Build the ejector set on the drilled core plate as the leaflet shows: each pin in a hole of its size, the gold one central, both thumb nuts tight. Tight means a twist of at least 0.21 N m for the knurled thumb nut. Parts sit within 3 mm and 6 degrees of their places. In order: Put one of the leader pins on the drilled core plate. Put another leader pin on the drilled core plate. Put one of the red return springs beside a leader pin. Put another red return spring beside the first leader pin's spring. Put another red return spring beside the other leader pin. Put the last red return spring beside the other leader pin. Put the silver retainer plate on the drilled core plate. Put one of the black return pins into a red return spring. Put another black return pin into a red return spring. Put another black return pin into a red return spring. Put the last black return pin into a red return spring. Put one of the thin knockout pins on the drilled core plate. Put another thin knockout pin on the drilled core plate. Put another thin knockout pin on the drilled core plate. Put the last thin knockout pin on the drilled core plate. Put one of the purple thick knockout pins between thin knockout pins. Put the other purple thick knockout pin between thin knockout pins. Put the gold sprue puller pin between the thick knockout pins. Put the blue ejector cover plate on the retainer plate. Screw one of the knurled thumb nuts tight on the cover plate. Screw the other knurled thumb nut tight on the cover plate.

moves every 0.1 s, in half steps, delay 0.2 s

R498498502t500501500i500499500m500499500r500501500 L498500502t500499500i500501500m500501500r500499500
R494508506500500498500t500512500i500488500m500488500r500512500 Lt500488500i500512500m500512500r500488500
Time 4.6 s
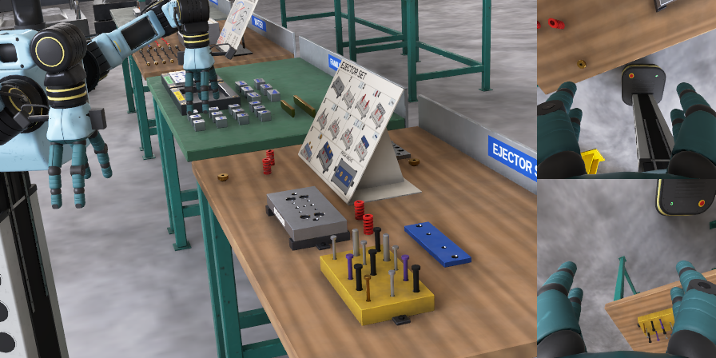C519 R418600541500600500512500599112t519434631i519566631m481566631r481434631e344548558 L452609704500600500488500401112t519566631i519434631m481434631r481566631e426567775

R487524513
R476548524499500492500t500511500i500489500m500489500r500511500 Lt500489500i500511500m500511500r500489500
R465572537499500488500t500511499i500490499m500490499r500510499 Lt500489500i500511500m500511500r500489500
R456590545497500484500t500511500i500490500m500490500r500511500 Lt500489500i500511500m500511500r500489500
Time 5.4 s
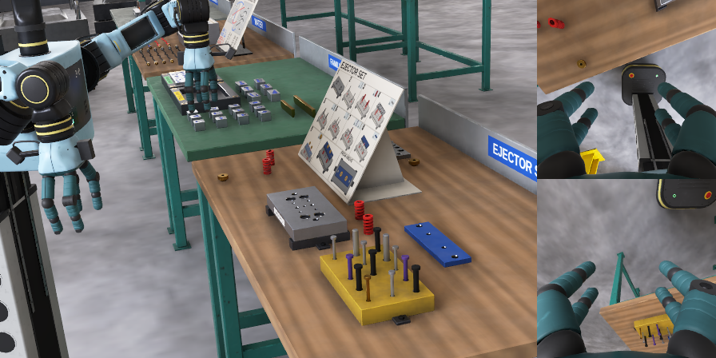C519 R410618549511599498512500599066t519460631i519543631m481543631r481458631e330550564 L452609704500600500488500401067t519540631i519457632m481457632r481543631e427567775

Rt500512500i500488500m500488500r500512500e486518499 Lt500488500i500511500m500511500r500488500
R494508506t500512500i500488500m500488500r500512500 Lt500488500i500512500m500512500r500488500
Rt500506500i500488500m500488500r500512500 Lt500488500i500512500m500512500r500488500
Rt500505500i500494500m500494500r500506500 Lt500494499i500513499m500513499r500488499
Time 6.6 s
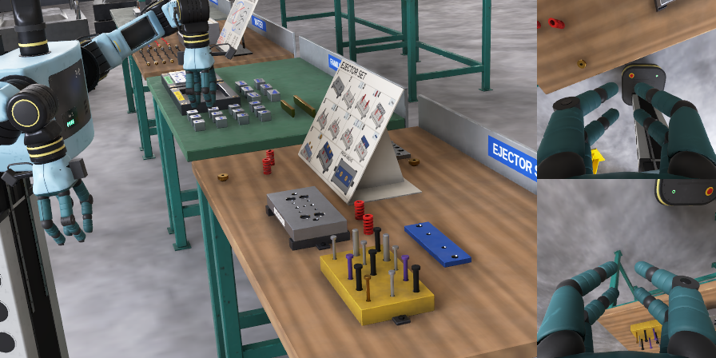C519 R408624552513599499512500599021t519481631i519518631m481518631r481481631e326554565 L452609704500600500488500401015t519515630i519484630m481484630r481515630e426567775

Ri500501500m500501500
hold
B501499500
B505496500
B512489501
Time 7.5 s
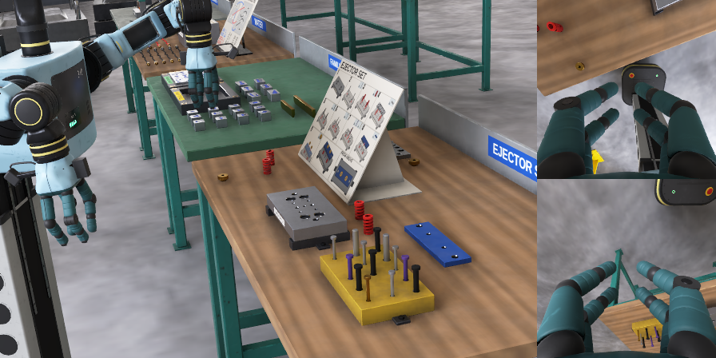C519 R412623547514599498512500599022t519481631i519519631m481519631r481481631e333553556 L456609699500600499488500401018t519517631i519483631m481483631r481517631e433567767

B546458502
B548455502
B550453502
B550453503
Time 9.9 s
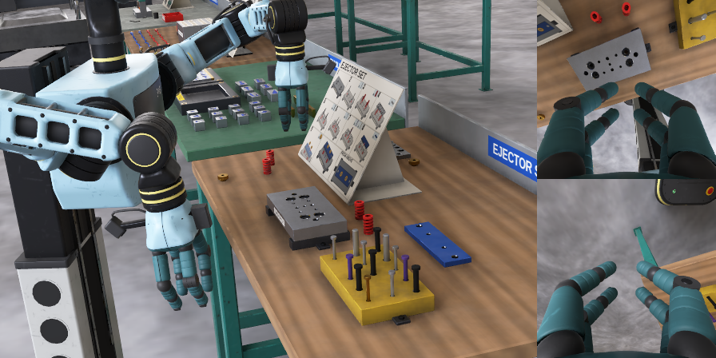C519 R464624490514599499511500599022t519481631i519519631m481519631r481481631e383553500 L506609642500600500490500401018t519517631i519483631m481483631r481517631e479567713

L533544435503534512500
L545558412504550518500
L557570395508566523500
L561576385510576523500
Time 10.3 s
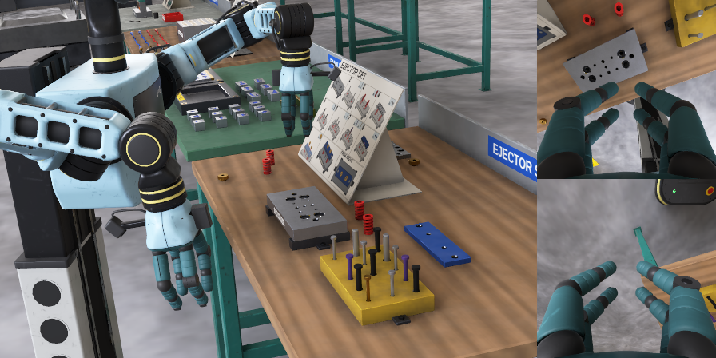C519 R464624490514599499511500599022t519481631i519519631m481519631r481481631e383553500 L510615634494600502475500403018t519517631i519483631m481483631r481517631e487568704

L562580381514580523500
L562582381514582521500
L557588387516578520500
L552590397515570515500
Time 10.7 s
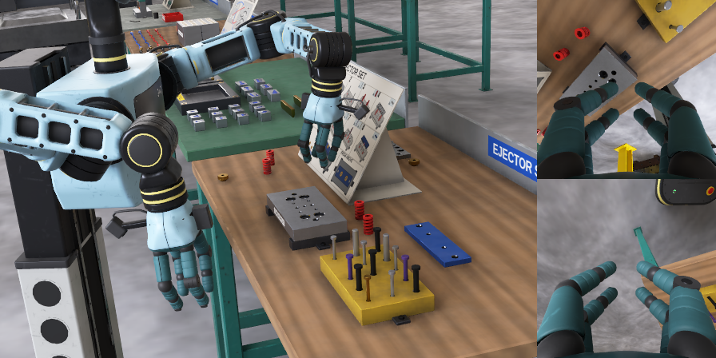C519 R465624490514599498511500599022t519481631i519519631m481519631r481480631e383553501 L521627615482597515437500423018t519517631i519483631m481483631r481517631e499573677

L535584425511552509500
L521570454508536503500
L510546481
L505524494
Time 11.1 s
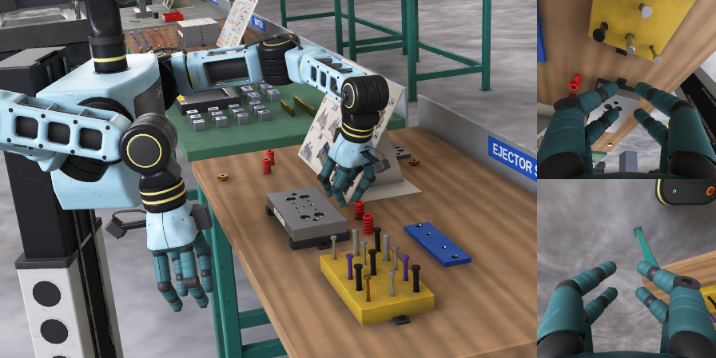C519 R465624489514599499511500599022t519481631i519519631m481519631r481480631e383553501 L527640602480594528416499445018t519517631i519483631m481483631r481517631e500582652

hold
hold
hold
hold
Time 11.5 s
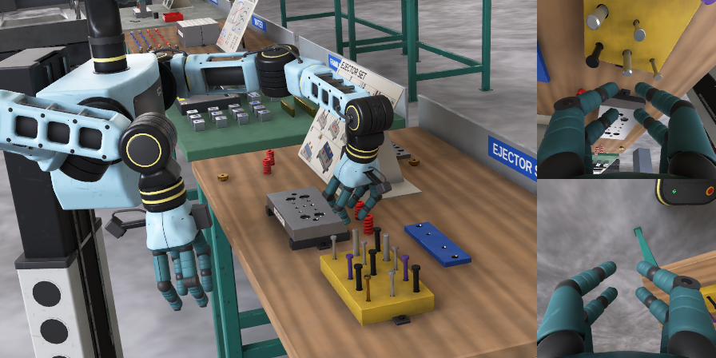C519 R465624490514599499511500599022t519481631i519519631m481519631r481480631e383553501 L529644600483594530413500450018t519517631i519483631m481483631r481517631e499583650

L498506500
L498514498
L498524498
L498530498
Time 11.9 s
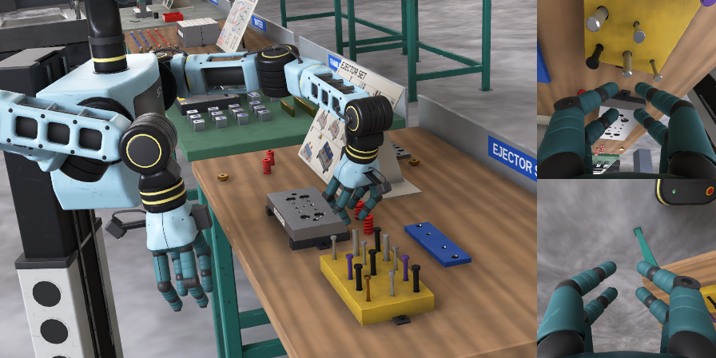C519 R464624489514599499511500599022t519481631i519519631m481519631r481480631e383553501 L529645600483594530413500450018t519517631i519483631m481483631r481517631e499584649

L500532500
L498526502
L498516502
hold
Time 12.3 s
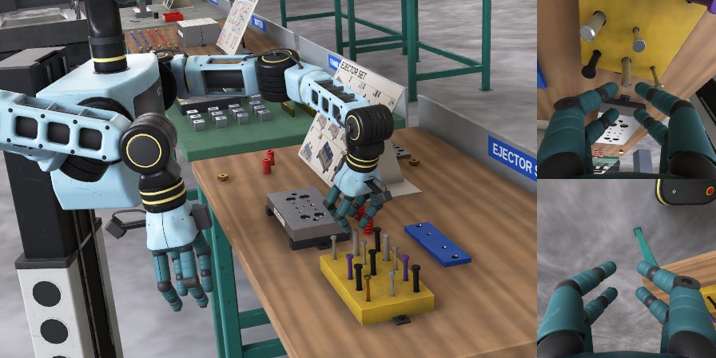C519 R465624489514599499511500599022t519481631i519519631m481519631r481480631e383553501 L529650599483594530413500450018t519517631i519483631m481483631r481517631e499586648

hold
Lt500495500i500504500m500504500r500496500
hold
Lt500495500i500504500m500504500r500496500
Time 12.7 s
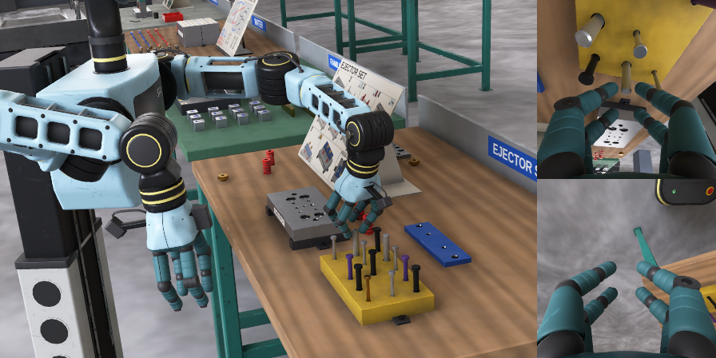C519 R464624489514599499511500599022t519481631i519519631m481519631r481480631e383553501 L529651599483594530413500450017t519516631i519483631m481483631r481517631e499587648

Lt500499500i500501500m500501500r500499500
Lt500495498i500507498m500507498r500493498
Lt500491496i500513495m500512495r500488495
Lt500490496i500516494m500515494r500486494
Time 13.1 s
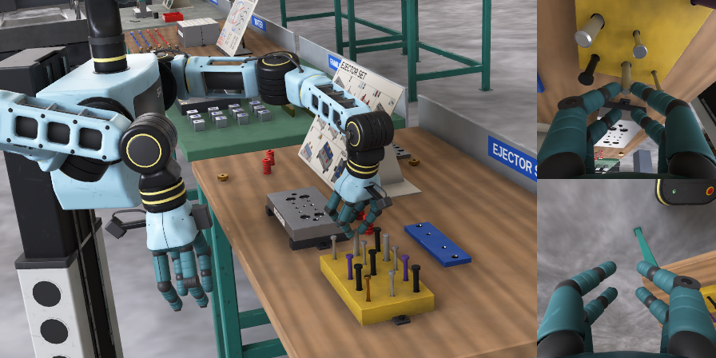C519 R465624489514599499511500599022t519481631i519519631m481519631r481480631e383553501 L529651599483594530413500450009t519512631i519486631m481487630r481512630e499587648

Lt500491496i500515493m500510495
Lt500490496i500515493m500509496r500491496
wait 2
L498478504
L498458504
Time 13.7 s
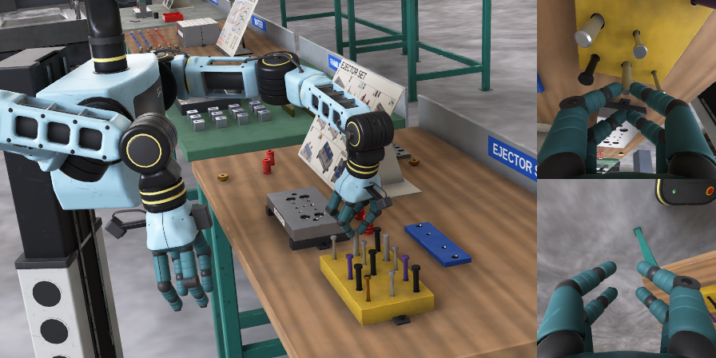C519 R465624489514599499511500599022t519481631i519519631m481519631r481480631e383553501 L529651599483594530413500450006t519511630i519488630m481494628r481506628e499587648

L495440510
L492434523
L478438560e511456569
L464444599
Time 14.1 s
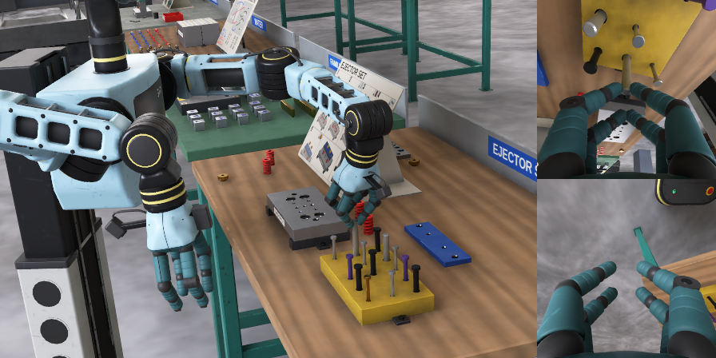C519 R465624489514599499511500599022t519481631i519519631m481519631r481480631e383553501 L528644600483594529413500451006t519511630i519488630m481494628r481506628e499583651

L453456634
L445468653
L440478663
L438482665
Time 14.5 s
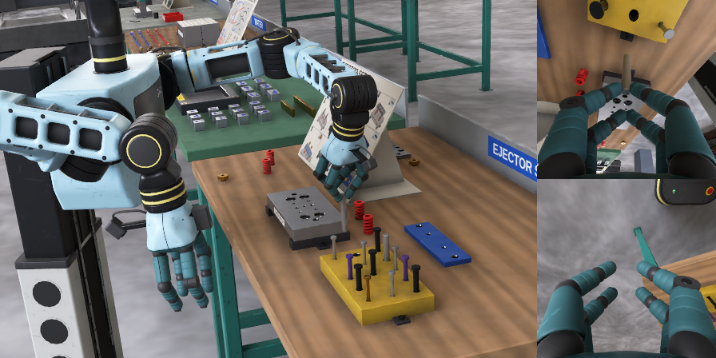C519 R465624490514599499510500599022t519481631i519519631m481519631r481480631e383553501 L522636618484594529413501451006t519511630i519488630m481494628r481506628e500576672

L438484665
L438486665
L437490667e408500644
L437494667
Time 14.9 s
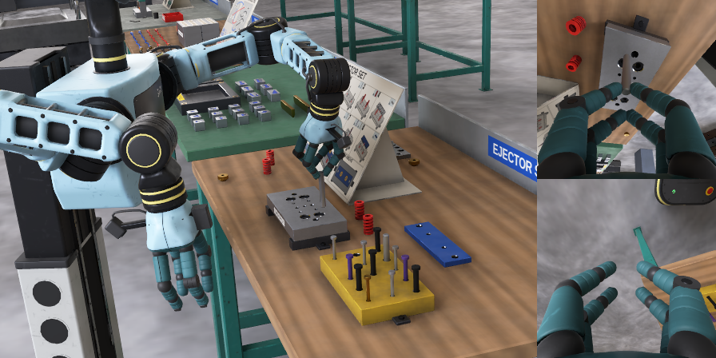C519 R465624489514599499510500599022t519481631i519519631m481519631r481480631e383554501 L513633645485595529413501451006t519511630i519488630m481494628r481506628e491575699

L440504657
L444516639
L460530603
L474540564
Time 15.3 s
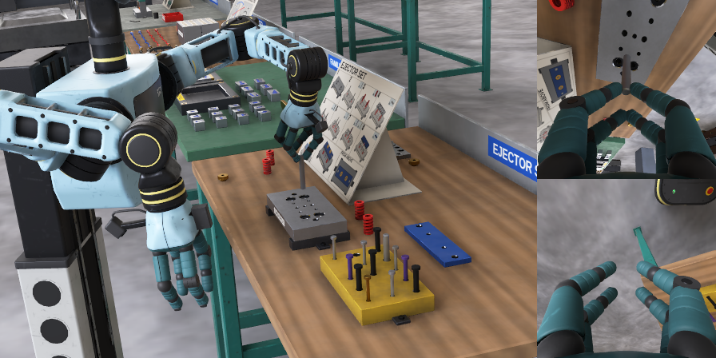C519 R464624490514599499510500599022t519481631i519519631m481519631r481480631e383554501 L503633670484595529413500451006t519511630i519488630m481494628r481506628e473577720

L487534529
hold
hold
L498500502
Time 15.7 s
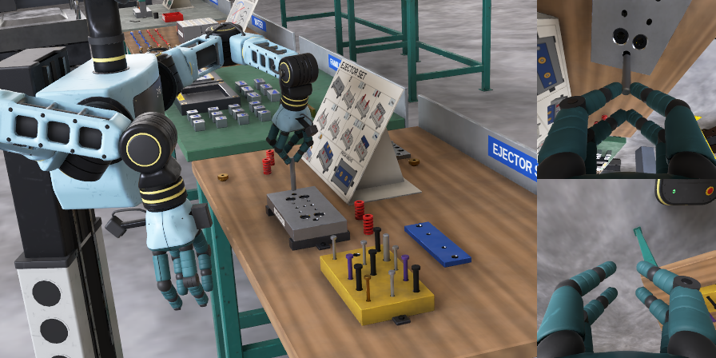C519 R465624490514599499511500599022t519481631i519519631m481519631r481480631e383554500 L500639678483594529413500451006t519511630i519488630m481494628r481506628e467580725

hold
hold
L498500500
L498502500502500498500
L498504500
